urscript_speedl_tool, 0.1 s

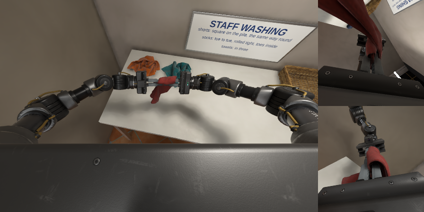R 37 506 393, -100 -2 0, 1 -77 64, 7. L 8 505 393, 100 2 0, 2 -76 64, 6. Base. Head 0 63. Camera 818, 0 89 45, 100 0 0

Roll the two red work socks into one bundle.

speedl(in_tool([-0.007, -0.007, -0.002, -0.26, 0.18, -0.40]), a=5) # right
rq_move(239) # right
speedl(in_tool([0.001, 0.000, -0.002, 0.28, 0.20, 0.44]), a=5) # left
rq_move(241) # left
set_base([0.000, 0.000, 0.00])
set_head([0.00, 0.00])
